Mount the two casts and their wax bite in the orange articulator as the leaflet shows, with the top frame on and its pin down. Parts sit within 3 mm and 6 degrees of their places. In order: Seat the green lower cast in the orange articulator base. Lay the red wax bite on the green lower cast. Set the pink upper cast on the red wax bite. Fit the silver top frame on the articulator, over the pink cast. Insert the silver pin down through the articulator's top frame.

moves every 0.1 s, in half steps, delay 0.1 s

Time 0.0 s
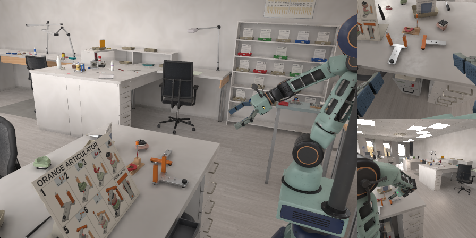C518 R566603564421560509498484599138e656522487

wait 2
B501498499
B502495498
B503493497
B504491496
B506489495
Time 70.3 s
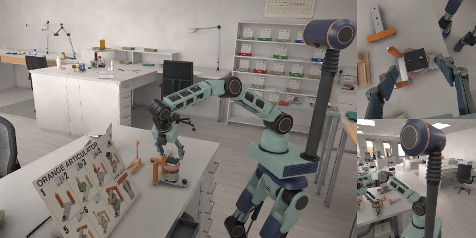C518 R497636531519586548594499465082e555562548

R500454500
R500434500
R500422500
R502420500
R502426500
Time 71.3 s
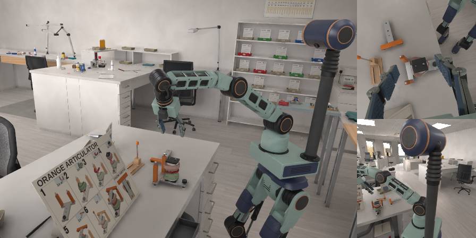C518 R497609531518586547594499465079e559559543

hold
hold
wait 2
R500500502
R498502506498496498500
R493504514496492494500
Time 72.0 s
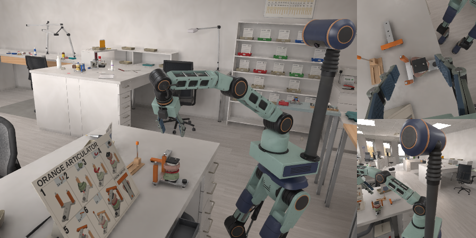C518 R497609532519586548594499466079e559559543

R489506520492488492500
R487510523490486490500
R487510529488482489500
R482512535487476487500
R480512541485472485500
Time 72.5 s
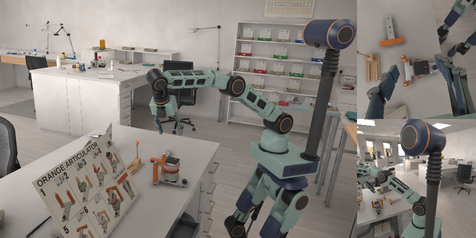C518 R493611538520588543597488480079e557558549

R478516543483470485500
R480516547481466485500
R480514551479462487500e493484558
R479512555477458487500
R479512559475454487500
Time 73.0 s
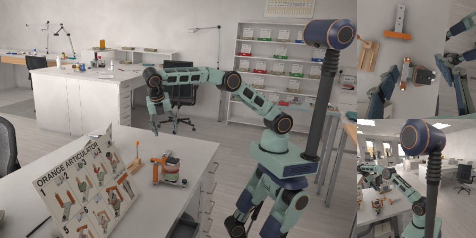C518 R488615551520592533595473515079e555555562

R479514559474452489500
R481512559474448491500e503486566
R485510559474446493500e505486568
R485510559474444495500e509486568
R490510554474442497500e511488569
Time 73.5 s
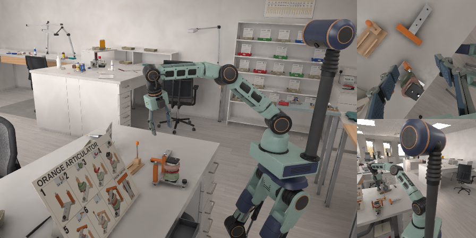C518 R483618567517597519572475564079e556551580

R494512550474438497500e513492569
R496512550472436499500e515494569
R498510548472438501500e517496569
R500506544474438505500e521496569
R502504538476438509500e523498567
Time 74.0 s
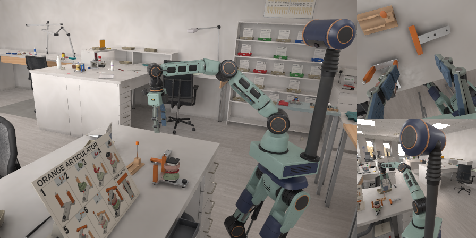C518 R481621581511599501523496597079e560550599

R502500536475438511500e525500565
R505498532473438511500e525506565
R509498528473440513500e525508565
R509496524475444517500e527510563
R511490523475446519500
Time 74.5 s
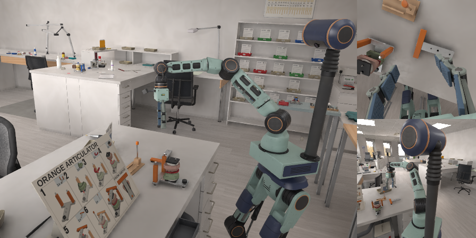C518 R482621590504598481464519592079e568551617

R509484522477450521500
R509480522481452523500
R509478522483456523500
R509476520485460523500
R509476520487464525500
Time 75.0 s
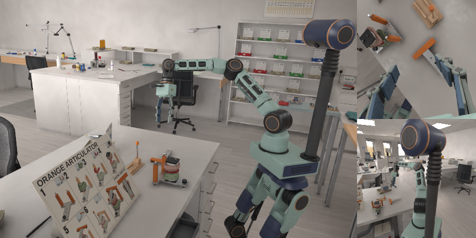C518 R485615596496593464424521562079e576554630

R509476520489468526500
R509476518491472522500
R505478514493476520500
R505482512495480518500
R505484512495484514500
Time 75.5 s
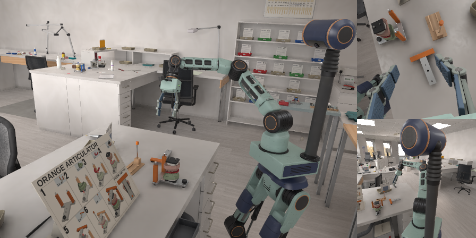C518 R487609601487588453407506537079e584555639

R504486510498488510500
R502492506498494506500
hold
R500500500500498502500
R500500498
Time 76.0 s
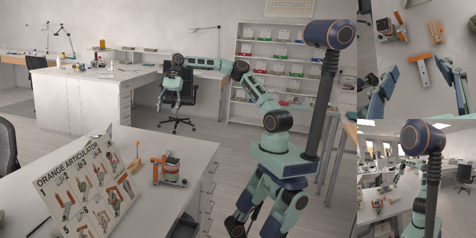C518 R488606603485586451405500530079e586556641

hold
hold
R500520500e497516512
R500542500e499534526
R500562502e500550536
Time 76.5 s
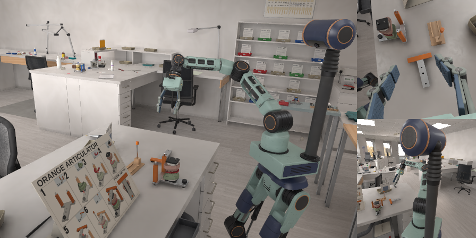C518 R488609603485586451404500529079e586560643

R500572502e499548532
R500584500e499542526
R500590500
R500592500
R502588500
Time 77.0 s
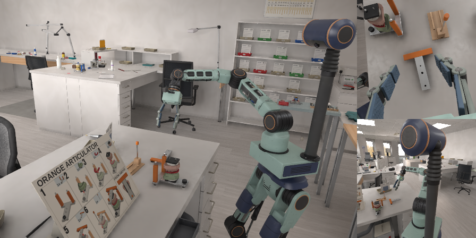C518 R488631603485586451404500529079e586572651

R502578500
R500568500
R500552500
R500538500
R502518502
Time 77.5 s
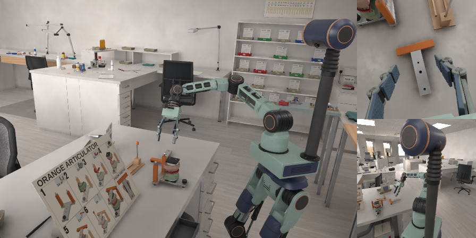C518 R488650603485586451404500529079e585579653

R500506500
hold
hold
R497516488500500498473
R493534476
